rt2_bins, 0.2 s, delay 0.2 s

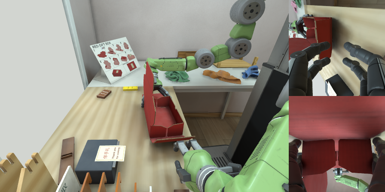R 519 -110 808, -1 79 -62, -100 0 1, 126, tips 18 -78 145, 18 78 145, -18 79 144, -18 -79 144. L 514 279 870, 0 -81 -59, 0 59 -81, 26, tips 19 21 146, 18 -21 146, -18 -21 146, -18 21 147. Base. Camera 662 552 1258, -9 -85 -51, -99 12 -1

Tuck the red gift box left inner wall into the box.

0 128 128 128 128 128 128 0 128 128 128 128 128 128 128 127 128 128 129 128 129 115 114 113 128 129 203 128 128 128 128 128 128 128 128 128 128 128 128 128 128 128
